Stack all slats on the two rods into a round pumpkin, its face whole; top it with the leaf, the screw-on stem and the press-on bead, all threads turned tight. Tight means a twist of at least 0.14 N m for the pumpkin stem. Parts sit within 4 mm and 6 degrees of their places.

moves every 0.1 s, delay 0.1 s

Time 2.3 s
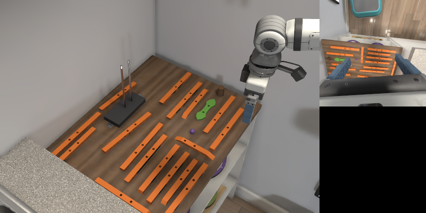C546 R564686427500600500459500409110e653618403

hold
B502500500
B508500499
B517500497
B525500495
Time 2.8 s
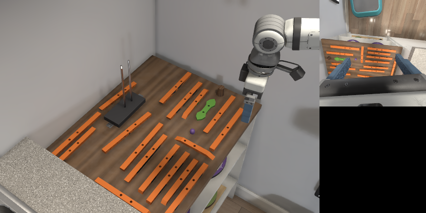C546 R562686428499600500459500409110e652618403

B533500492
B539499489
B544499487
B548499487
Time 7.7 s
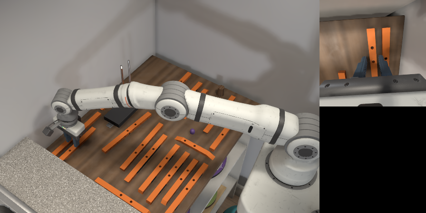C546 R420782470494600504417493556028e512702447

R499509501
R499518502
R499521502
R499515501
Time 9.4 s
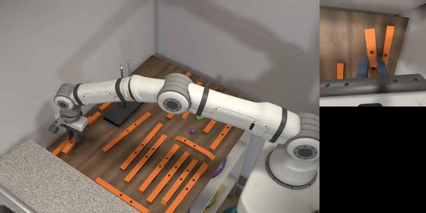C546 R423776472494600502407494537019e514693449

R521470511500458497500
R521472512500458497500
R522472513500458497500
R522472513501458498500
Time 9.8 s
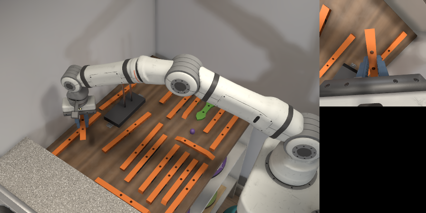C546 R432763477497600500402497478019e520679452

R523473513501458498500
R523473514502458498500
R522474515502457498500
R522475516502457498500
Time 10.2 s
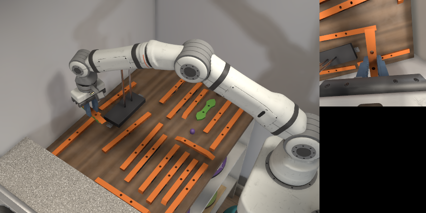C546 R441752483500600501432500426019e526667453

R523475516502458498500
R523475516502458499500
R522475517503458500500
R522476518503458500500
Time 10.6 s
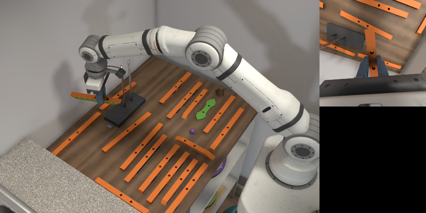C546 R451742489500600504487504401019e534657455

R521476518502458500500
R521477519502458500500
R521477521502458501500
R521478524502460501500
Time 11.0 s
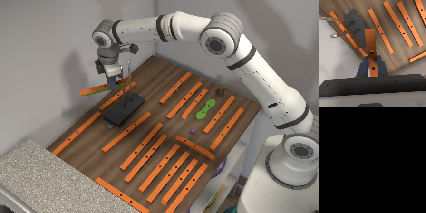C546 R459732497496600507546508411019e543647456

R518480527501469501500
R513485529501479501500
R505495524501489500500
R497503517
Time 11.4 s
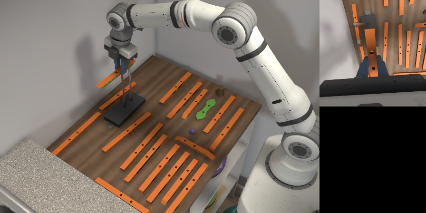C546 R467724508492599506580510441019e550643459

R495505509
R497502504500500501500
hold
hold
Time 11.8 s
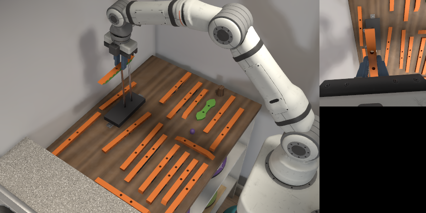C546 R466725513492599506582510444019e548646462

R502500510500501500500
R505500520
R507502527500501500500
R507503525
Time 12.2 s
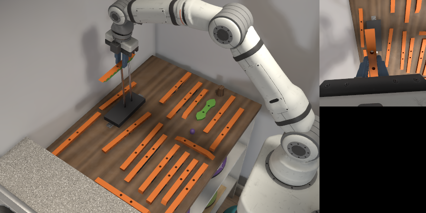C546 R466725515491599506582511443019e549647464

R505504518
R503504509
R500504503
R500505500
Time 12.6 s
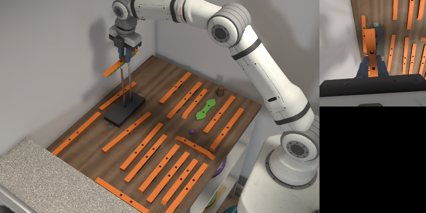C546 R469726525491599506581511443019e548649468

R500508500
R500510500
R501509499
R502507499
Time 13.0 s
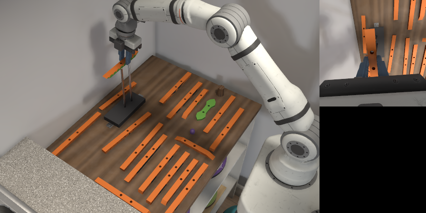C546 R469729525491599506581511443019e548650469

R502505499
R502506499
R501506499498500497500
R500505500496500495500
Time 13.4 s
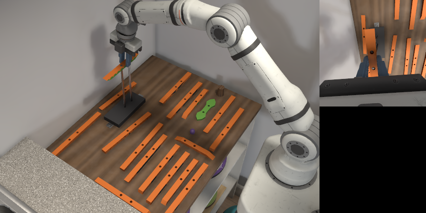C546 R469732525490599507581512443019e548650469

R500504500497499496500
hold
R501499499500500500500
hold
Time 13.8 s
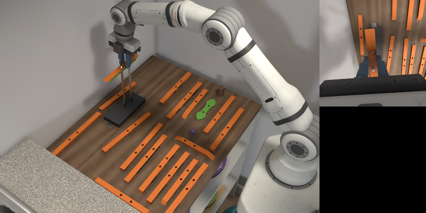C546 R469734525495600503582506443019e545653471

R500500500
R500502500498500498500
R500505500498500495500
R501507500506500490500
